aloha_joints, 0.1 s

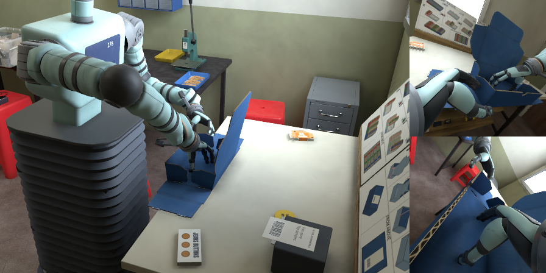R joints 98 41 -117 108 30 -19 62, 438 -15 793, 16 0 -99, 20 98 4, 81, tips 11 -10 102, 18 82 106, 3 90 105. L joints -8 34 -13 120 87 -38 33, 369 131 822, 2 -93 -37, -100 -2 0, 49, tips 13 -8 104, 17 -69 105, 3 -71 105. Torso joints 221. Base. Camera 802 -1000 1462, -30 83 -47, 94 35 2
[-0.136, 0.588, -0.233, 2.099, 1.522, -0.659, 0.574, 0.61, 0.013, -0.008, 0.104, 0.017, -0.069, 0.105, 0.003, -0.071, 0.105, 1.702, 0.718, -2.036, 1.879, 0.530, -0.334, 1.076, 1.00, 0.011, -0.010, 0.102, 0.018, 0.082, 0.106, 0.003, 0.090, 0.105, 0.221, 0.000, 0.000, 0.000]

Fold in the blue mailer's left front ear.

[-0.098, 0.507, -0.280, 2.109, 1.351, -0.682, 0.696, 0.62, 0.013, -0.009, 0.104, 0.017, -0.071, 0.105, 0.003, -0.071, 0.105, 1.686, 0.699, -2.046, 1.856, 0.528, -0.333, 1.071, 0.84, 0.016, -0.007, 0.103, 0.020, 0.074, 0.107, 0.003, 0.090, 0.105, 0.220, 0.000, 0.000, -0.001]
